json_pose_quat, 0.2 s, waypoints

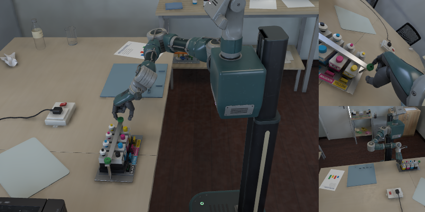R 474 -83 860, 1 0 -100, 99 -13 1, 21, tips 16 25 124, 15 79 126, 6 43 75, -10 40 66, -21 39 60. Base. Camera 312 1151 1768, 1 -82 -57, -100 3 -5
{"arm": {"position": [0.474, -0.083, 0.860], "rotation": [0.002, 0.751, 0.660, 0.002], "gripper": 0.021, "thumb": [0.016, 0.025, 0.124], "index": [0.015, 0.079, 0.126], "middle": [0.006, 0.043, 0.075], "ring": [-0.010, 0.040, 0.066], "little": [-0.021, 0.039, 0.060]}, "base": [0.000, 0.000, 0.000]}

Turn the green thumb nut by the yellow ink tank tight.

{"arm": {"position": [0.495, -0.098, 0.859], "rotation": [0.001, 0.752, 0.659, -0.001], "gripper": 0.015, "thumb": [0.015, 0.024, 0.124], "index": [0.015, 0.067, 0.125]}, "base": [0.000, 0.000, -0.002]}
